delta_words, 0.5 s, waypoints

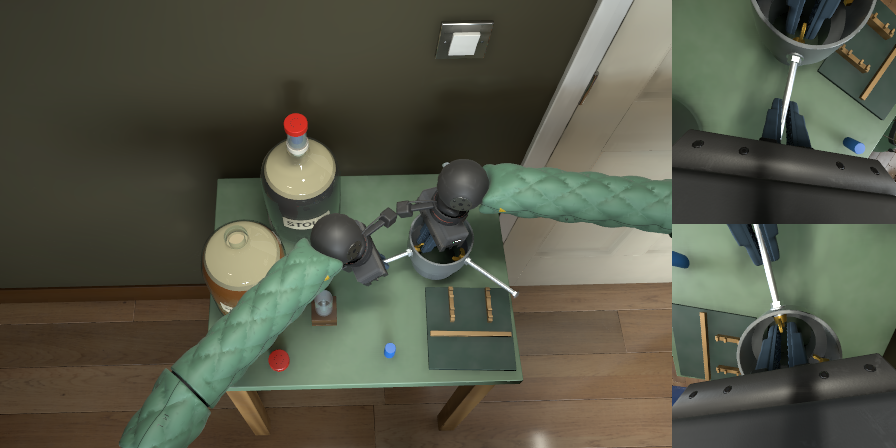R 175 1197 552, -19 98 -7, -36 0 93, 10. L 87 1213 516, 42 89 17, 37 0 -93, 8. Base. Camera 1297, 0 90 44, 100 0 0

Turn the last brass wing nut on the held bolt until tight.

R left 6 up 6 away 15 tipaway 0 L right 0 tipaway 0 close 8 B500500500
